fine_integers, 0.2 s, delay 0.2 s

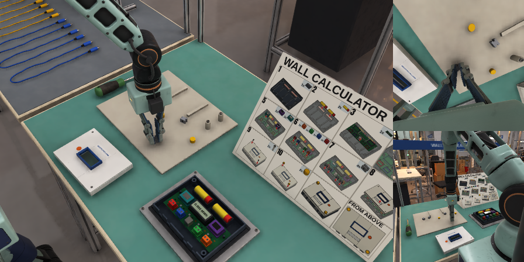R 501 19 37, 0 0 -100, 97 -25 0, 11. Base. Camera 140 -582 790, 44 52 -73, 76 -65 0
50057,1923,3657,24827,19229,7,1112,0,0,0

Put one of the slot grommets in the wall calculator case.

47860,-1610,8753,24170,20006,29,0,16,-9,0
